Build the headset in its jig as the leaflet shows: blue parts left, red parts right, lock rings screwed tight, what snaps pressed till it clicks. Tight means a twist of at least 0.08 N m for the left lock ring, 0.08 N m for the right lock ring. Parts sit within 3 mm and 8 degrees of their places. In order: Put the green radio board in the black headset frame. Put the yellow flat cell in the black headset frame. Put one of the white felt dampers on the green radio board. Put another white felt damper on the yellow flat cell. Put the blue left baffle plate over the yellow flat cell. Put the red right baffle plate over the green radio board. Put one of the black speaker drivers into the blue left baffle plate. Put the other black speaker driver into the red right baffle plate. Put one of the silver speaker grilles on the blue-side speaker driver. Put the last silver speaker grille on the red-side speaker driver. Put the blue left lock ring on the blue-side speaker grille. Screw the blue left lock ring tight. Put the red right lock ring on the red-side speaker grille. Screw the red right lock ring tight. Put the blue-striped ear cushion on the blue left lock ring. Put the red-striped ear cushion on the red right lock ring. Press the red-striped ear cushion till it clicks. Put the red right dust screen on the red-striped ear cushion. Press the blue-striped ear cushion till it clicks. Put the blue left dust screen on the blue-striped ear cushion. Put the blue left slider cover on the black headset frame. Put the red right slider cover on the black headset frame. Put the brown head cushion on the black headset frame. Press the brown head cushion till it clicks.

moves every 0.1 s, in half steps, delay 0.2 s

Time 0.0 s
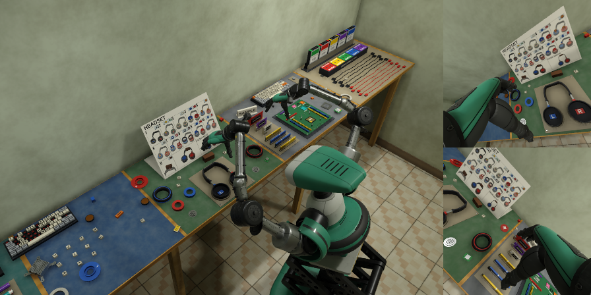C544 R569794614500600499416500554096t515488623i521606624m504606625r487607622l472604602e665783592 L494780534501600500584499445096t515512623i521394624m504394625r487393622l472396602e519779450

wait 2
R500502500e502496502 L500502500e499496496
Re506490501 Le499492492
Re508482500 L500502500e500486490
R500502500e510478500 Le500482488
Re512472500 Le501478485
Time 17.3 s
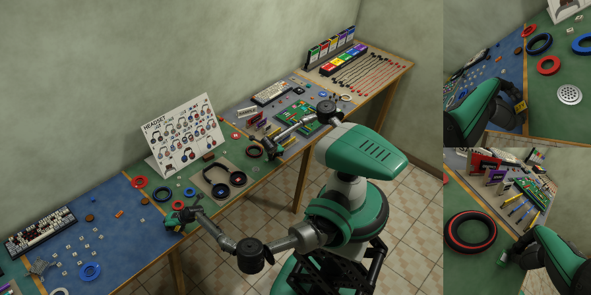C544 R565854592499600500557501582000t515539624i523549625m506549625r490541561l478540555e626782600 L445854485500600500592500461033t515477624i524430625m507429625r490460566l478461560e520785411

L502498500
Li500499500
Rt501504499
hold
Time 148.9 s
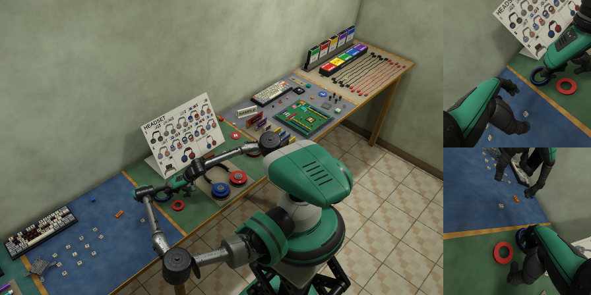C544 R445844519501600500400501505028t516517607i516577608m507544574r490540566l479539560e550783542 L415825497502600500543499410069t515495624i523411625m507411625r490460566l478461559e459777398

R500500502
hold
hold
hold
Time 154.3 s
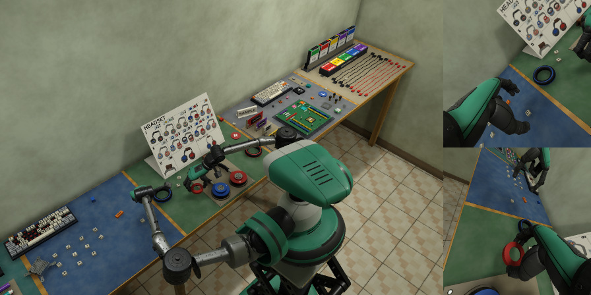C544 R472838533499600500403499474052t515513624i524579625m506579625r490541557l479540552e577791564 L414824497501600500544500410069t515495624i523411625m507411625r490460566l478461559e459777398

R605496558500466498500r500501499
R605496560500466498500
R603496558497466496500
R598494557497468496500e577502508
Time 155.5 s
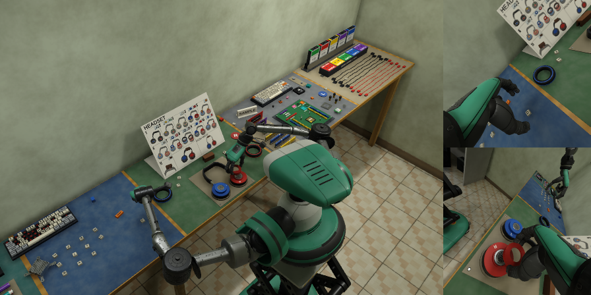C544 R514836557500600500426500433051t515513624i524578625m506580625r490543556l478541551e614793571 L414824497501600500544499410069t515495624i523411625m507411625r490460566l478461559e459777398

R513514493 L502510530t500492500i500508500m500508500
R519524492 L505522556t500488500i500512500m500512500
R519528492498500498500 L504530577500498500500t500489500i500512500m500512500
R513530493 L507536590t500490500i500512500m500512500
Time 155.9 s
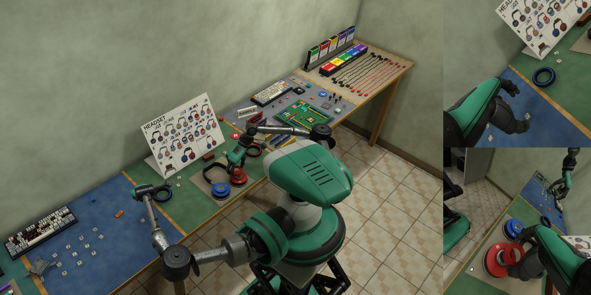C544 R517838556500600500426500433051t515513624i524578625m506580625r490543556l478541551e616794571 L415827503501600500544499410055t515489625i523419625m507418625r490460566l478461559e457776403

R506526497 L506538595t500491500i500505500m500505500
R502520500 L506538597t500498500i500505500m500505500
R500514500 L506538597500498502500t500497500e497502594
R500508500 L505536593i500502500m500501500e503504593
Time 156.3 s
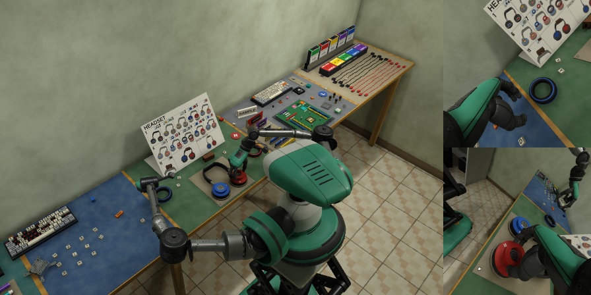C544 R518844555501600499426500433051t515513624i524578625m506580625r490543556l478541551e617796570 L416834522502600500545499411034t515478625i523429625m507428625r490460566l478461559e454776421

L506534586t500493498i500503499m500503499r500500498l501500499e509510588
Rt502514499i500495500r500501500l500501500 L504526566t500499500i500501500m500501500r499500500l501500500
L502516544t500499500i501500500
L500506520m500499501r500500501l500500501
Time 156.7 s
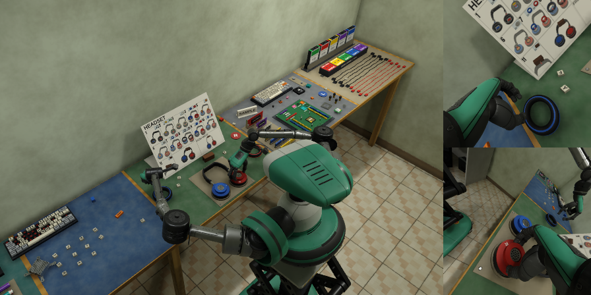C544 R518845555501600499426500433051t515513624i524578625m506579625r490543556l478541551e617797570 L417842539501600499545499411027t515474624i523432625m507432625r490460565l479461559e455778439

Li500499500
hold
hold
hold
R500500498500502500500
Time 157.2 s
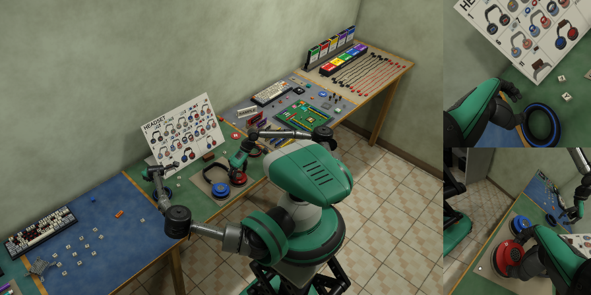C544 R518845555501600499426500433051t515512624i524578625m506579625r490543556l478542551e617797570 L417842542501600500545499411029t515475624i523431625m507431626r490460566l479461560e456779442

R500500498502516500500 L500500500
R500502500502534500500
R498502500502564500500
R498502500500588500500
R498502500500604502500
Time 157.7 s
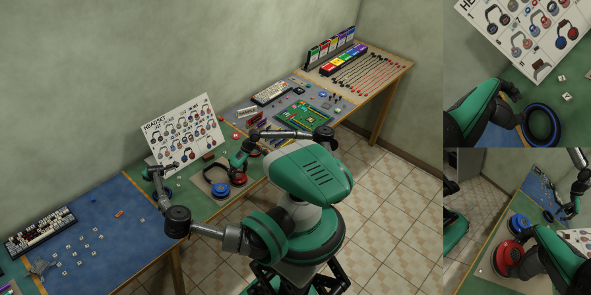C544 R518845555501600500416500446051t516512625i524578625m506579625r490543556l478542551e621796570 L417843542501600500545499411029t515475624i523431625m507431626r490460566l479461560e456779442

R498502500500608502500
R496502503502610502500
R496502503502610500500
R496500503502612502500t500514498
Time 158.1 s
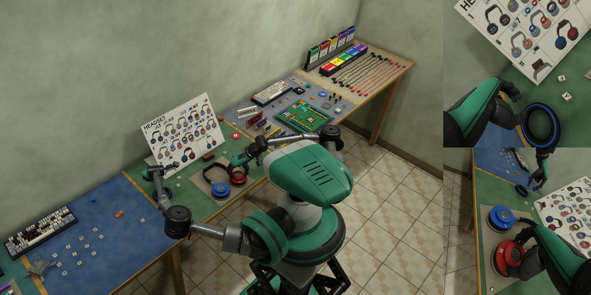C544 R518845555500600499401500515051t516513625i524578625m506579625r490543556l478542551e625795569 L417842542501600500545500411029t515475624i523431625m507431626r490460566l479461560e456779442

R497500505500612502500
R499502504500612502500
R499502504500610500500
R501502504502610500500
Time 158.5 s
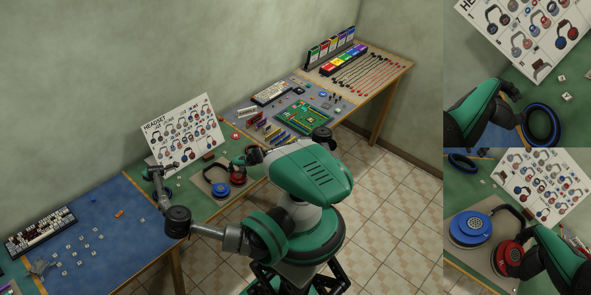C544 R517845556499600499440501580051t515513624i524578625m506579625r490543556l478542551e610800570 L417843542501600500545499411029t515475624i523431625m507431626r490460566l479461560e456779442

R500502502500610500500
R502502500500610500500
R502502502500608498500
R503500504502594498500
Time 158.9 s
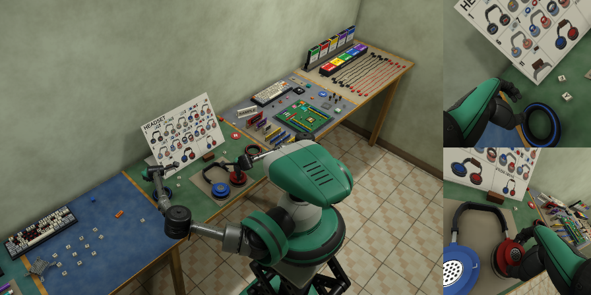C544 R517846556497600499513501599051t515513624i524578625m506580625r490543556l478542551e590798568 L417843542500600500545500411029t515475624i523431625m507431626r490460566l479461560e456779442

R503500504500568498500
R502500502500542500500
hold
R502500502
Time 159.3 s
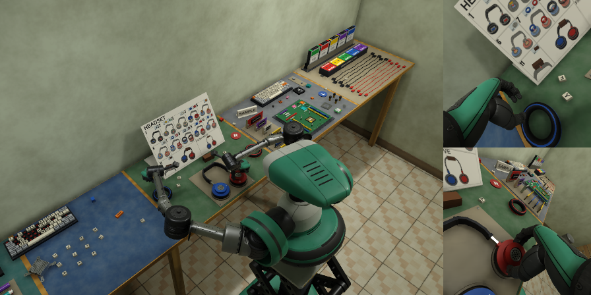C544 R517846557498600501566500575051t515513624i524578626m506580625r490543556l478542551e579785565 L417843542501600500545500411029t515475624i523431625m507431626r490460566l479461560e456779442

hold
hold
hold
R500500500500504500500t501507500i500497500m500497500e498488498
R500500500500506500500t500501500i500500501m500499500e491482496
